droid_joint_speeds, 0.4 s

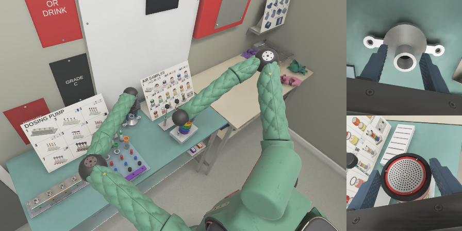R joints 129 32 -132 129 -103 104 150, 650 -254 221, 34 -75 -57, -91 -42 0, 75. L joints 86 17 -89 72 86 -88 50, 924 -22 56, 0 0 -100, -9 -100 0, 50. Torso joints 630. Base. Camera 130 460 1152, 44 -49 -75, -64 -76 12

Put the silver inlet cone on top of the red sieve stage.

[0.00, 0.00, 0.00, 0.00, -0.01, 0.00, 0.01, 0.20, 0.02, 0.00, -0.03, -0.01, 0.03, 0.02, -0.01, 0.81, -0.008, 0.000, 0.000, 0.000]
